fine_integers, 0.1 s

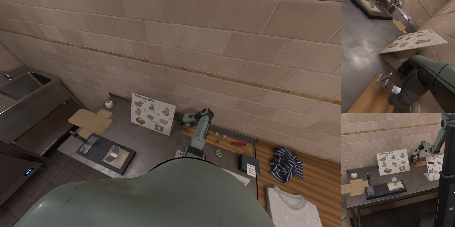R 644 111 90, 13 1 -99, -5 100 0, 62, tips 20 15 149, 31 97 150, 8 97 150, -13 49 79. Base. Head 24 53. Camera 98 30 964, 55 24 -80, 41 -91 0
64435,11147,8965,-787,30053,80,6209,1957,1549,14863,3052,9656,14987,829,9680,14966,-1341,4859,7946,0,0,0,4184,9251

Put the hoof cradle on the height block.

64509,11134,8594,-689,29984,23,6222,1959,1528,14862,3053,9638,14986,832,9684,14962,-1344,4825,7902,11,-1,2,4175,9251
